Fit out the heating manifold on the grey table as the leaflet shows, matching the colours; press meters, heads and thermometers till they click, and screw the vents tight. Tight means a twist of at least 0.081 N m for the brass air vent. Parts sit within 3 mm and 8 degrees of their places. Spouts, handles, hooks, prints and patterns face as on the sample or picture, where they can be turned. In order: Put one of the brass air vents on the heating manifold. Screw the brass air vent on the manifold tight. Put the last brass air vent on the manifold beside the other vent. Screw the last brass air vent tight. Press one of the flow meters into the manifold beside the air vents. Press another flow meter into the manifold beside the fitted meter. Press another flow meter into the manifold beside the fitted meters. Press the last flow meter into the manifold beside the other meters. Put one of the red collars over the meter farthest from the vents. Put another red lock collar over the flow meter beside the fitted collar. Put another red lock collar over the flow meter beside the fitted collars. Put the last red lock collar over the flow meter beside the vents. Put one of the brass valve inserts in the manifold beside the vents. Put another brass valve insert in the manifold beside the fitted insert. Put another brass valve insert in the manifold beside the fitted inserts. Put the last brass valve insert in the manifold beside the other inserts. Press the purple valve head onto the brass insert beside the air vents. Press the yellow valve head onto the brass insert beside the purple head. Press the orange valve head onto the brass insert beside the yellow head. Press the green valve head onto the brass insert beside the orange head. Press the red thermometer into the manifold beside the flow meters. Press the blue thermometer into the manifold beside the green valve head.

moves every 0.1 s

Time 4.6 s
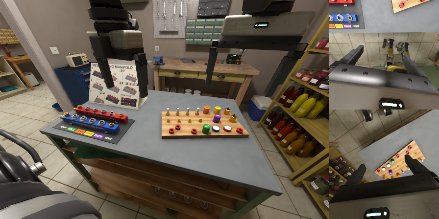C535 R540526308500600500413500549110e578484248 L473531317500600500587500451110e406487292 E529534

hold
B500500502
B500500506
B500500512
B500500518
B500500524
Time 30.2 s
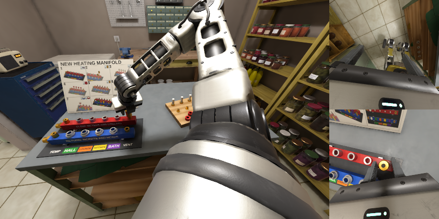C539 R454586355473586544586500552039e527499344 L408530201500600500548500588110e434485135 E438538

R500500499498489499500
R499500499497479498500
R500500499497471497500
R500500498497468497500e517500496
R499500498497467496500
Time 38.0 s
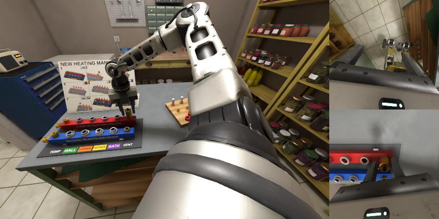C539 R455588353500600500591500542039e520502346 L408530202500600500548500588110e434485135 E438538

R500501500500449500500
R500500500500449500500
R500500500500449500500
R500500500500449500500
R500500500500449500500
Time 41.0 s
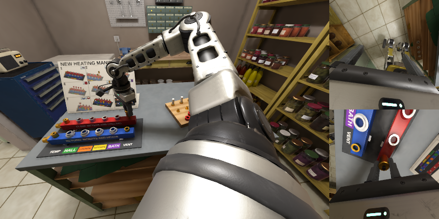C539 R455588353500600500439500579026e522506348 L408530202500600500548500588110e434485135 E438538

R498500501500550500500
R498500501500550500500
R498500501500551500500e496495498
R498500501500551500500
R498499502500551500500
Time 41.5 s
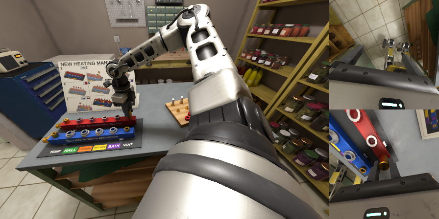C539 R455588353500600500519500598026e520503346 L408530202500600500548500588110e434485135 E438538

R498499502500551500500
R498499502500551500500
R498499503500551500500
R498499503500551500500
R498499503500551500500
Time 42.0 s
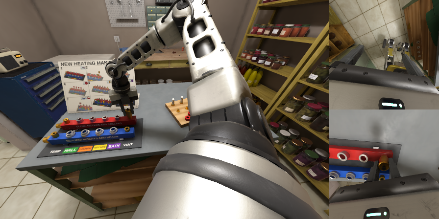C539 R455588353500600500595500532026e517497343 L408530202500600500548500588110e434485135 E438538

R498499503500551500500e494491494
R499499503500551500500e497497498
R499499503500551500500e499498499
R499499503500551500500e501501501
R500499503500549500500
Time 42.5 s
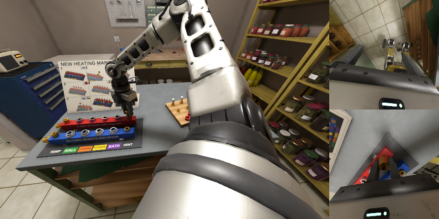C539 R455588352500600500581500441026e515495342 L408530202500600500548500588110e434485135 E438538

R500499503500539500500e499499499
R500499503500527500500e503504502
R500499503500515500500
R501499503500506500500
R501499503500502500500
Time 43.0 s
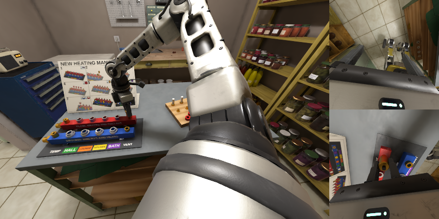C539 R455588353500600500555500416026e515495342 L408530202500600500548500588110e434485135 E438538

hold
hold
R501499503500486500513
R501499503500471500500
R500500500500459500500e508511507
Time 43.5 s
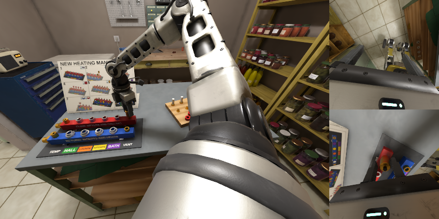C539 R455588353500600500575500434039e516496342 L408530201500600500548500588110e434485135 E438538

R500500499500452500500
R500500500500449500500
R500500500500449500500
R500501500500449500500
R500500500500449500500
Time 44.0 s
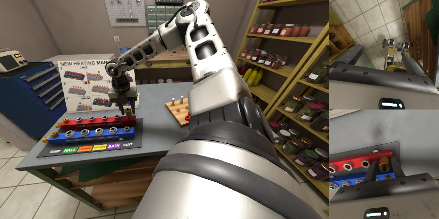C539 R455588353500600500597500524039e519501345 L408530202500600500548500588110e434485135 E438538

R500500500500449500500
R500500500500449500500e505510505
R500500500500449500500
R500500500500449501500
R500500500500449501500
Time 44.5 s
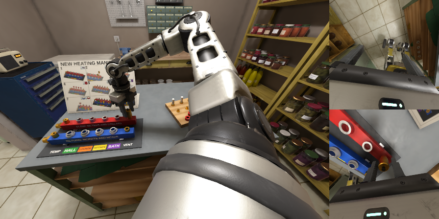C539 R455588353500600500545500589039e522506347 L408530202500600500548500588110e434485135 E438538

R500500500500449500500
R500500500500449500500e502506502
R500500500500450500500
R500500500500450500500
R500500500500449500500e502506502
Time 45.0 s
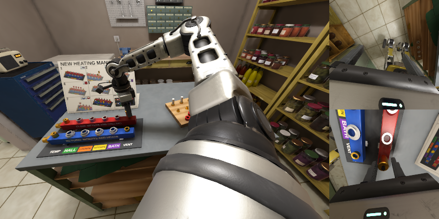C539 R455588353500600500445500584039e523508348 L408530201500600500548500588110e434485135 E438538

R500500500500449500500
R500500500500449500500
R500500500500449500500
R500500500500449500500e502506502
R500500500500449500500e500500500
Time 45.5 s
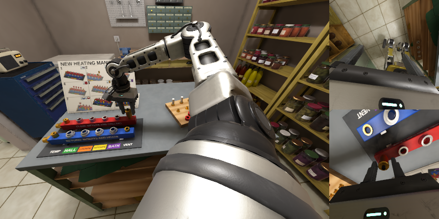C539 R455588353500600500401500512039e524511349 L408530202500600500548500588110e434485135 E438538

R500500500500449500500
R500500500500449500500
R500500500500451500500
R500500500500461500500
R500500500500475500484
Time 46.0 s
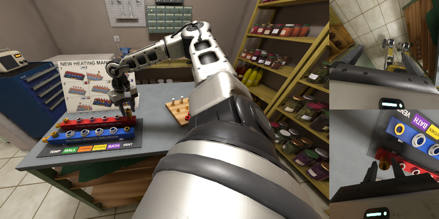C539 R455588353500600500428500431039e524511349 L408530201500600500548500588110e434485135 E438538

R500500500500499500500
R500500500500523500500
R500500501500539500500
R500500501500547500500e499497499
R500500501500551500495
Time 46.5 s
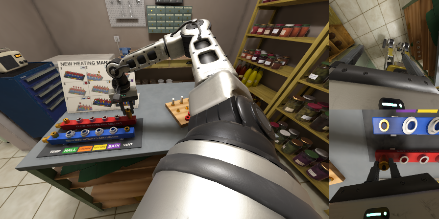C539 R455588353500600500403500476027e523510349 L408530202500600500548500588110e434485135 E438538

R500500500500551500500
R500500500500551500500e498497499
R499500500500551500500
R499500500500551500500
R499500500500551500500
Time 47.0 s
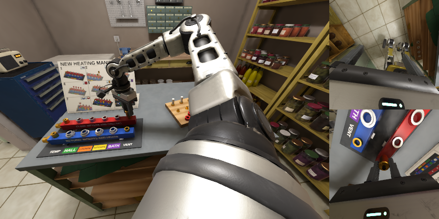C539 R455588353500600500425500566027e522507348 L408530202500600500548500588110e434485135 E438538

R499500501500550500500
R498500501500550500500e497497499
R498500501500551500500
R498500501500551500500
R498500501500551500500
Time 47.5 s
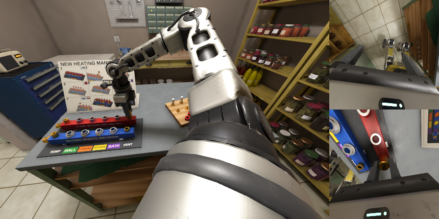C539 R455588353500600500501500600027e521504347 L408530202500600500548500588110e434485135 E438538

R498500502500551500500
R498499502500551500500
R498499502500551500500
R498499502500551500500
R498499503500551500500e495493496
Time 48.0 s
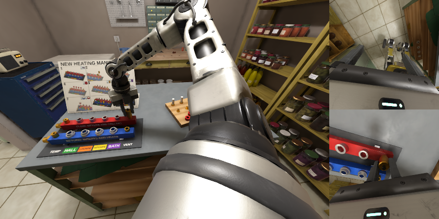C539 R455588353501600500587499549027e518499344 L408530202500600500548500588110e434485135 E438538

R498499503500551500500
R499499503500550500500
R499499503500551500500
R499499503500551500500e497495497
R499499503500551500500e500499500
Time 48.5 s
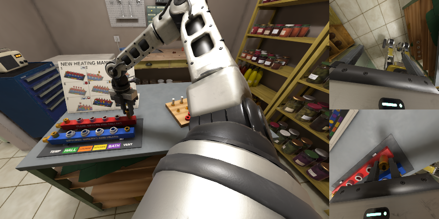C539 R455588353500600500590499457027e515495342 L408530202500600500548500588110e434485135 E438538

R500499503500549500500e501501501
R500499503500539500500
R500499503500527500500
R500499503500515500500
R500499503500507500500
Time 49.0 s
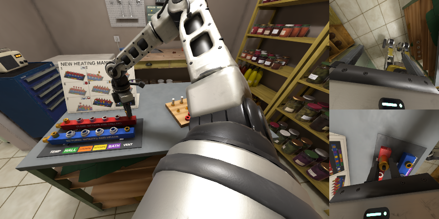C539 R455588353500600500555500417027e514494341 L408530202500600500548500588110e434485135 E438538

hold
hold
R500499502500486500512e505506504
R500499502500471500500
R500499503500459500500
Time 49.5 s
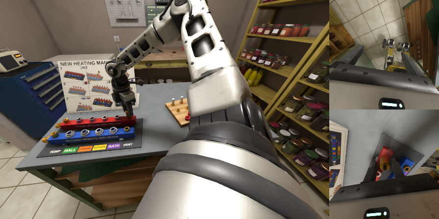C539 R455588353500600500575500434039e515495342 L408530201500600500548500588110e434485135 E438538

R500500500500452500500
R501500500500450500500
R501500500500450500500
R500500500500449500500
R500501499500449500500e506511506
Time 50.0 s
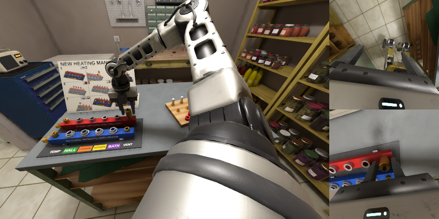C539 R455588353501600500599500513039e519500345 L408530201500600500548500588110e434485135 E438538

R500500500500449501500
R500500500500450501500
R500500500500450500500
R500500500500449500500
R500500500500449500500
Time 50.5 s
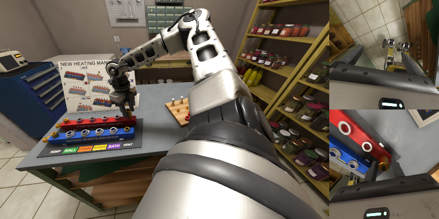C539 R455588353500600500547500588039e521505347 L408530202500600500548500588110e434485135 E438538

R500500500500450500500e504509503
R500500500500450500500
R500500500500449500500
R500500500500449500500
R500500500500449500500
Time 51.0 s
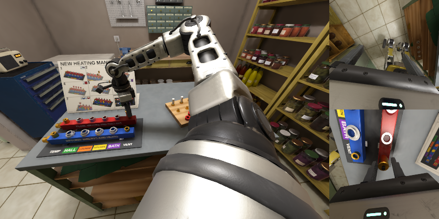C539 R455588353501600500447500585039e522508348 L408530201500600500548500588110e434485135 E438538

R500500500500450500500
R500500500500450500500e503508503
R500500500500449500500
R500501500500449500500
R500500500500449500500
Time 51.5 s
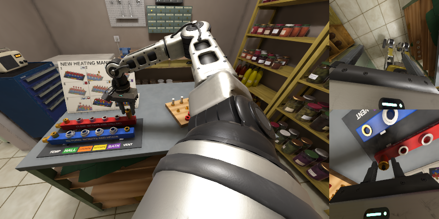C539 R455588353500600500400500505039e523511349 L408530202500600500548500588110e434485135 E438538

R500500500500450500500
R500500500500450500500e499497499
R500500500500451500500
R499499500500461500500
R500500500500475500484
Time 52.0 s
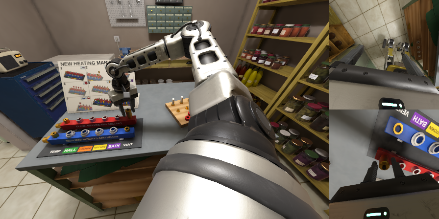C539 R455588353500600500428500430037e523511349 L408530201500600500548500588110e434485135 E438538

R500500500500499500500
R501500500500523500500
R501500500500539500500
R500500500500547500495
R500500500499550500500e499497499
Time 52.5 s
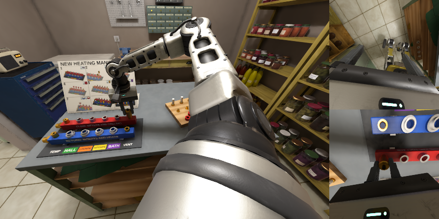C539 R455588353500600500404500470027e523509348 L408530202500600500548500588110e434485135 E438538

R500500500499551500500
R500500500500551500500
R499500500500550500500e498497499
R499500500499550500500
R499500500500551500500
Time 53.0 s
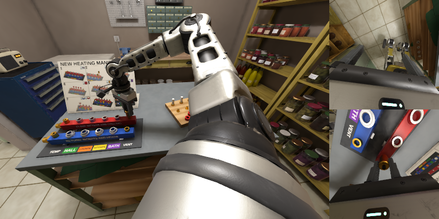C539 R455588353500600500426500568027e522507348 L408530202500600500548500588110e434485135 E438538

R498500500500551500500
R498500500500551500500
R498500501500551500500
R498500501500548500500e497495498
R497500501500539500500
